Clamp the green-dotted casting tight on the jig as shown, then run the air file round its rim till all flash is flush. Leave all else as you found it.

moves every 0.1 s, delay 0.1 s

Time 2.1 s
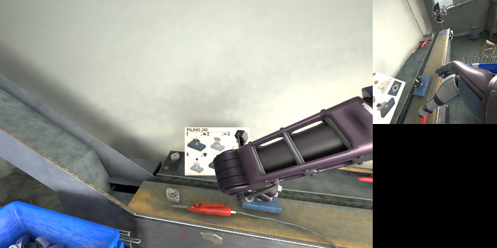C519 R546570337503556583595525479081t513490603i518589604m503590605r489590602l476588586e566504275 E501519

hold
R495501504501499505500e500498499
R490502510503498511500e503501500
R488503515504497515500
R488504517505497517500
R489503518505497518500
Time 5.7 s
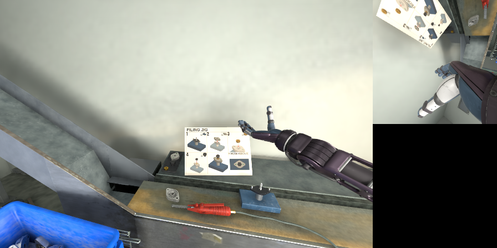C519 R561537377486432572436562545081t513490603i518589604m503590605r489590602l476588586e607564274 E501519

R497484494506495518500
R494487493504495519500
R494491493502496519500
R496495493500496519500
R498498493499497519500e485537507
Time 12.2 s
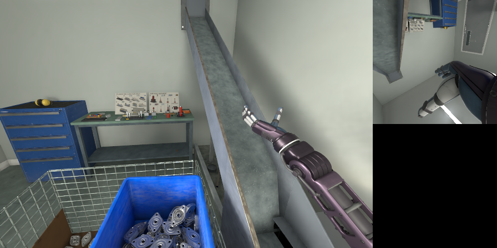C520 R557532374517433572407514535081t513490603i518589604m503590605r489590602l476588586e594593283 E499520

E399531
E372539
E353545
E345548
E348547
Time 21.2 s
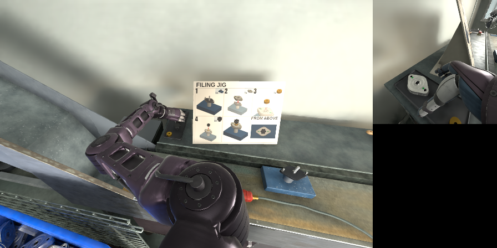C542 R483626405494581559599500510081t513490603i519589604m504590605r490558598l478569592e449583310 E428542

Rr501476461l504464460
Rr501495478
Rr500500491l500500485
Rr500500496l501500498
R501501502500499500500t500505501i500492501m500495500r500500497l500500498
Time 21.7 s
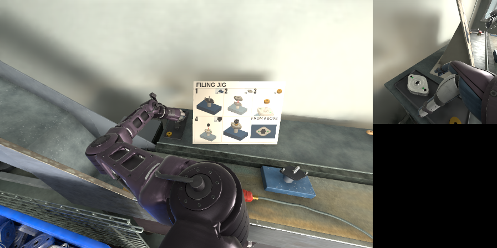C542 R483626405494581559599500510081t513489603i520589604m505590605r491534558l482533552e449583310 E428542

R503504508501498500500
R505507514501497501500m500495500
R507509518501497501500t500506500i500497500m500495500
R508512520501496500500m500495500
R508515522502496500500t500505501i500497500m500498500r500500499l501500499
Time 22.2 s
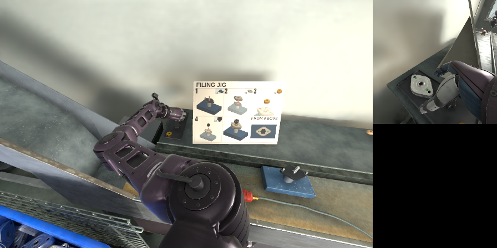C542 R485630413491580559599500515070t513498604i520580605m505582605r491534556l482533551e455586316 E428542

R507517520502496500500t500513501i500494501m500494500r500500498l501500498
R506517517502497501500t499500500i500501500m500499500r500500499l501500500
R504515511501497501500t500498500i500502500
R503511506t500494499r500500501
R501509503
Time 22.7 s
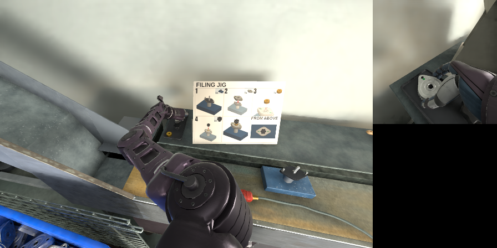C542 R487638420488579560598500519066t512501605i520579606m505580605r491534555l482533550e464591322 E428542

R501507501
R501505500
hold
hold
hold
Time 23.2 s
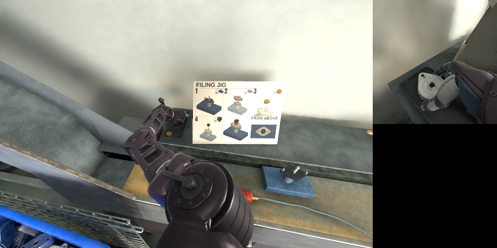C542 R488641421488579560598500520068t513499604i520580606m505580605r491533556l482533550e466592323 E428542

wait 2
Rt500506500i500496500m500495500
R500501499
Rt500506500i500496500m500495500
Rt500501500i500502500m499495500
Rm499495500
R499499499m499498500
R499494499t500513500i500494500m499495500r500500499l500500499e497494501
R499488498t501525498i499487500m499489499r500500497l500500498e493491500
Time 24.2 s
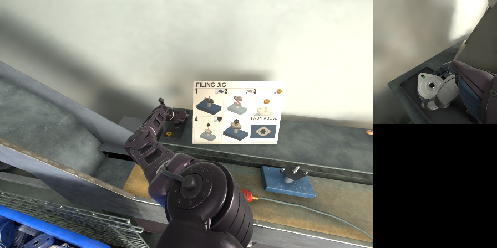C542 R488641421488579560598500520062t513503604i520579605m506577605r491533556l482533550e466591323 E428542

R499481497501501500500t502533495i499483500m500484498e490489499
R498476494l501500498
R495470490501503500500t503531494i499484500m500483498r500500498l501500498
R491466483501506500500r500500498
R485464474502510500500r500500498l500500498
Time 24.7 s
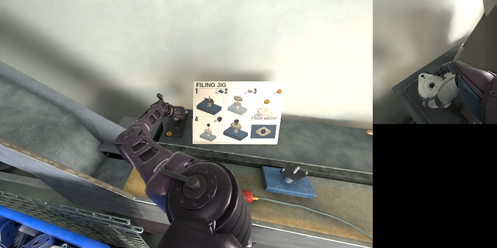C542 R486629417490578561599500516057t512507605i520576606m505576605r492533552l483533547e458585319 E428542

R480465465503513500500e469488471
R476469456504515500500i499484499m500483497r500500498l500500498e469493465
R477475451504517499500e473496463
R488480448503519499500
R503483446502521499500r500501498l500501498
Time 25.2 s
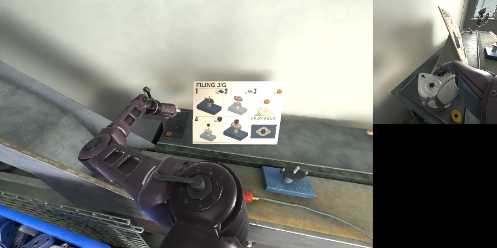C542 R477616399504575566600500494057t512506605i520576605m506576605r492533550l482533545e444582302 E428542

R520487448501521499500
R530490451500519499500e497517477
R538491454500518500500e505528483
R542492458500517500500e512534488
R545493460500516500500r500501499l500501500e517535494
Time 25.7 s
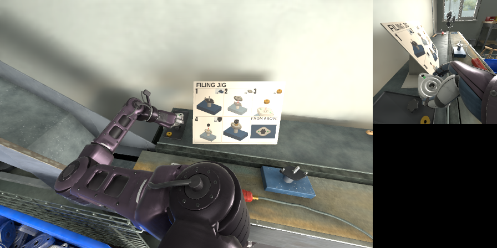C542 R490610376525574562593501463057t512506605i520576605m506576605r492534548l482534543e443590291 E428542

R546495463499515500500e517530499
R548495464499514500500
R546495467499513500500
R530497478499509500500r499501500
R514499490
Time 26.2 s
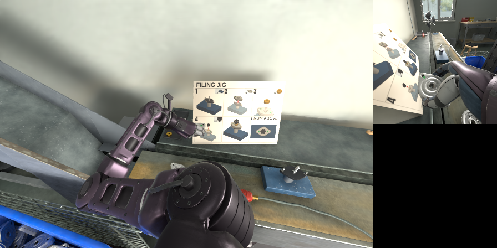C542 R512608359537575554582501442057t512506605i520576605m506576605r492535547l482535543e448598291 E428542

hold
R501499499500501499500
hold
hold
R519498488500505500500e502500505
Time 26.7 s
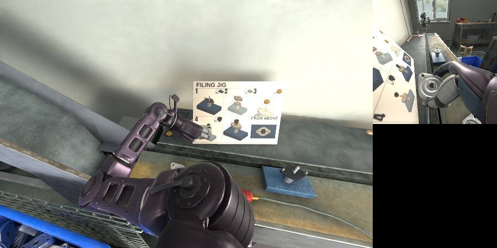C542 R514608358539575553580500440057t512506605i520576605m506576605r491536547l482535543e448599291 E428542

R538496476500509500500e498491511
R550495469500512501500e494479519
R550496468499512501500e494472526
R550497468499512501500e504480531
R550498468499512500500e515493533
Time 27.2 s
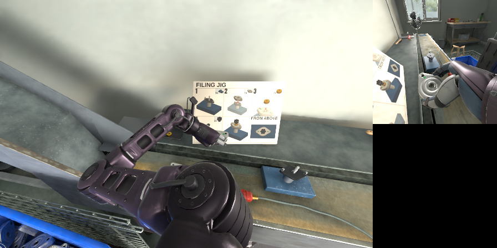C542 R533606347546576546570500429057t512506605i520576605m506576605r491536547l482535543e447590301 E428542

R551497468499513500500
R551498469499513501500
R550498469499512501500
R550499469500512501500
R550499469500512500500
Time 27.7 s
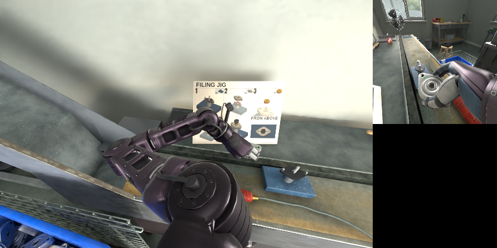C542 R561606330554578533552500415057t512506605i520576605m506576605r491536547l482535543e461591319 E428542

R549500470499512500500
R544502473499511501500
R538504477500509501500
R531504481500507500500
R524505485500506500500e528502509
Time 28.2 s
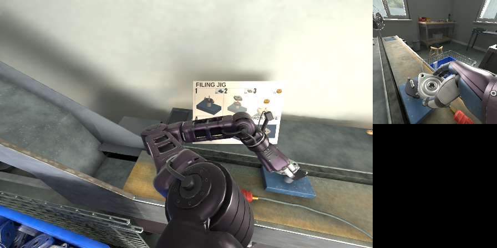C542 R582608318557579523537500407057t512506605i520576605m506576605r491536547l482535543e482591333 E428542

R517507488500505500500t503532494i498484500
R511509492500503500500
R505507495
hold
hold
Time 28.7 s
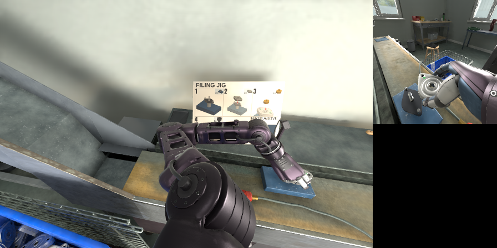C542 R588611315558579520533500405057t513506605i519576606m505576605r491536547l482535543e488592334 E428542

R499499499
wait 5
R498500499
hold
hold
hold
R505498504
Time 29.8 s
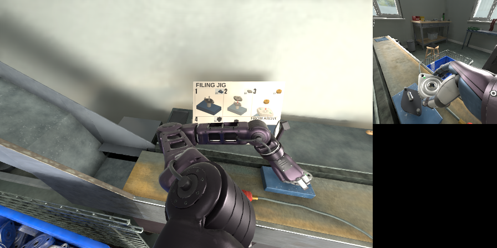C542 R587612314558579520532500405057t513506605i519576606m505576605r491536547l482535543e487592334 E428542

R510497509
R515496513499501500500
R516497514
R516498514
R515500513500500499500
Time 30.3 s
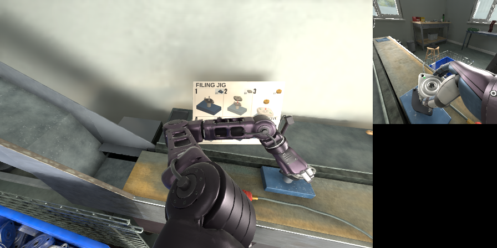C542 R594611321558579519532499405057t513506605i519576606m505576605r491536547l482535543e494591337 E428542

R511502510
R507503506
R503504503
R501504501
R500504500
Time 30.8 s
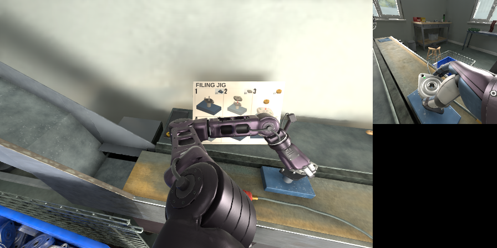C542 R598613324559579519531499405057t513506605i519576606m505576605r491536547l482535543e497591337 E428542

R499504499t502531493m501484497
R499505499
R499507499
R499509499
R499510499
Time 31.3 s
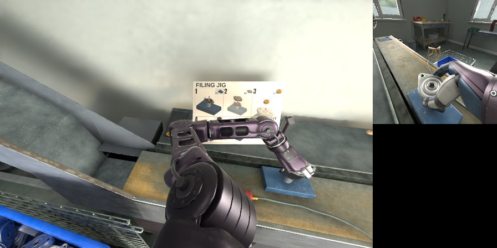C542 R598616324559579519532499405057t512506604i520576606m506576605r491536547l482535543e497592337 E428542

R499509499
R499508499
R499506499
R499506499
R499505499
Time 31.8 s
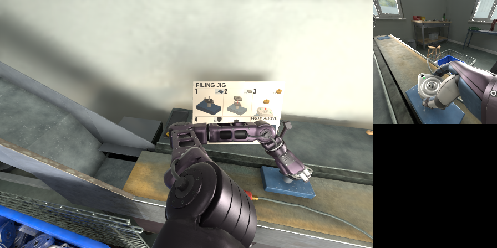C542 R598621324559578519532499405057t513506604i520576606m506575605r491536547l482535543e496593336 E428542

R498506499
R498506499
R499504499
R499503499
R499502499
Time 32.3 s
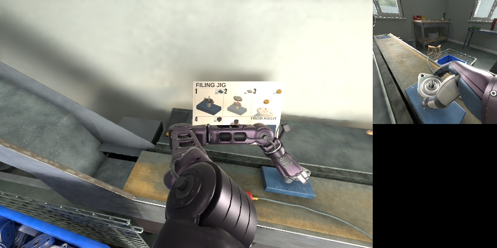C542 R598623324559578519532499405057t514506604i520576606m507575605r491536547l482535543e496594336 E428542

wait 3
R499502499t500517499i499492500m500492499
Rt500499500i500499500m500499500
Rt500498500i500502500m500502500
Rt500496499i500504500m500504500
Rt499489499i500510499m500510500r500500501l500500501
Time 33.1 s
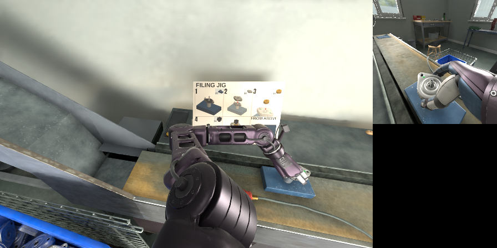C542 R598624324559579519532499405065t514502604i520579606m507578605r491536547l482535543e496594335 E428542

Rt499491499m499509500r500499504l500499503
Rt499495500i500503500m499502500r500499503
Rt499501501i500497500r500499505l501498503
R499495500r500499504l501499503
R498487500501500500500r500499504
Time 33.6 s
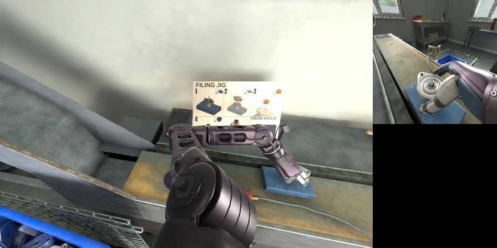C542 R598623324559579519532499405074t513496604i520582605m506582605r491534553l482533548e496594335 E428542

R494479501502499501500t500502500r500500502
R489476503501498501500t500501500r500500502l500500502
R481476505500496500500
R472477509500493500500
R462480512500491501500
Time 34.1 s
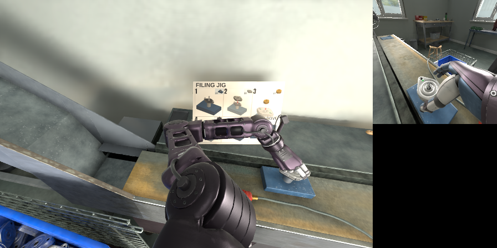C542 R589612327557579524538500408073t513497604i520582605m506582605r491534556l482533550e489591336 E428542

R454484515500489501500e456502484
R448489517499488501500
R446494518499487501500
R446498518499487501500
R446501519500487501500
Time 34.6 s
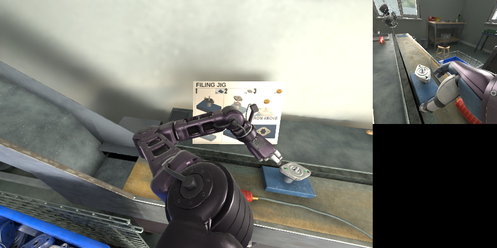C542 R566608335550580533555500416073t513497604i520582605m506582605r491534556l482533550e467591324 E428542

R446502519500487501500
R447503519499487502500
R447504520498486502500
R448504521498486502500
R448505522498486502500
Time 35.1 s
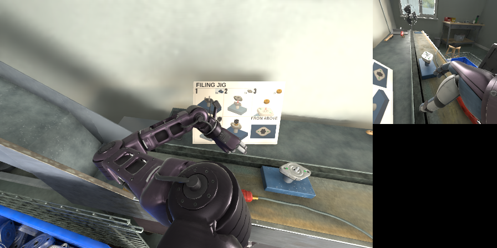C542 R539609345540582541572500431073t513497604i520582605m506582605r491534556l482533550e449588306 E428542

R449505523498486503500
R450505524497486503500
R450505525496485503500
R451506526496484503500
R452507528495484504500
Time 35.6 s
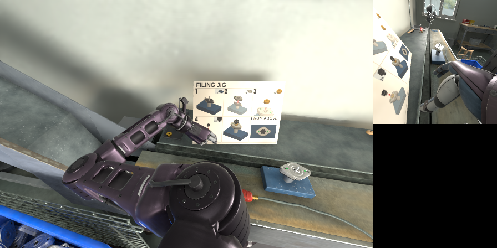C542 R511613359524586545588500453073t513497604i520582605m506582605r491534556l482533550e442585294 E428542

R452508529494484504500
R454509530494484503500
R454510530493484503500
R456510530493484503500e500490510
R460511528493485503500e500487512
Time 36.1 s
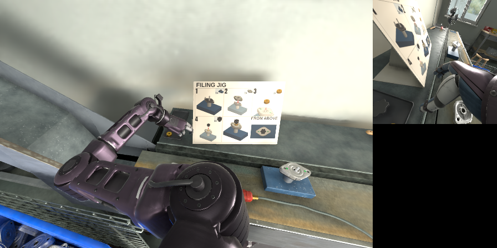C542 R490617372510592539597499476073t513497604i520582605m506582605r491534556l482533550e441582295 E428542

R464513525494487502500e500484513
R471513520496489501500
R477514515497492501500
R485514510498494501500
R490514506498496501500
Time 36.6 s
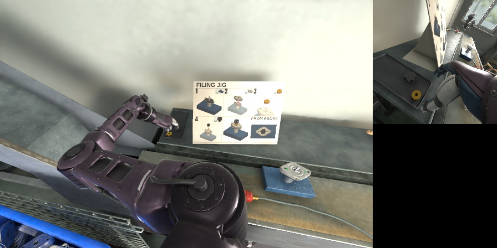C542 R475625381502595532600500493073t513497604i520582605m506582605r491534556l482533550e442579300 E428542

R495511503
R498506501
hold
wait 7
R501499498
hold
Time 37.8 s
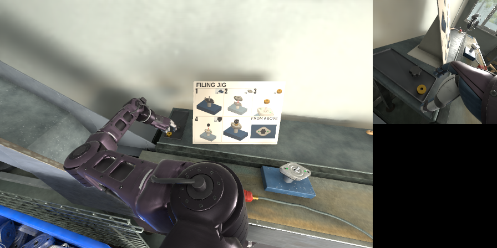C542 R474627382502595531600500494073t513497604i520582605m506582605r491534556l482533550e443581301 E428542

R501499499
hold
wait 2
Ri499500500m499499500
Rt500498500i498502500m499490500
Rt500496500i495505500m498466486
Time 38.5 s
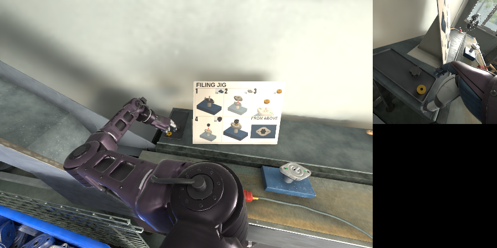C542 R474627382502595531600500494072t513496604i519582605m505580605r491534556l482533550e443581301 E428542

Rt500494499i494506499m499460470
Rt500495499m501468460
Ri497502499
hold
Rm500499496
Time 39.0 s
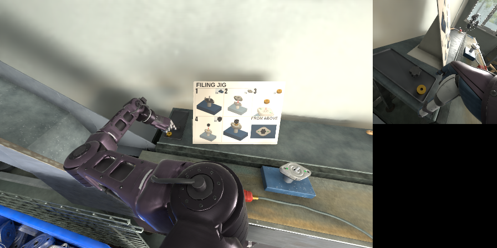C542 R474627382502595531600500494061t512490603i513588604m505537564r491534556l482533550e443581301 E428542

hold
R502501500t500511501i499488501m500500499
R503504502501499500500i500488501
R504507504t500514501i500488501
R504508505501499500500t500512500i500488500
R504508505t500512500i500487500
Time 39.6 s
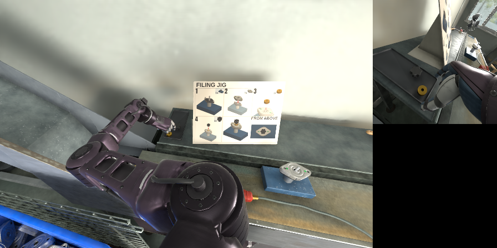C542 R475630384501595532600500495039t513504605i513574605m505537562r491534556l482533550e444582302 E428542

R505508504502499500500t500503500i500497500
R504508504t501514499i501488499m500500498r500500498l501500499
R503509503t500502500i500498500m500499500r501500500l501500500
R503509502t500503500
R503510502m500500501r500500501
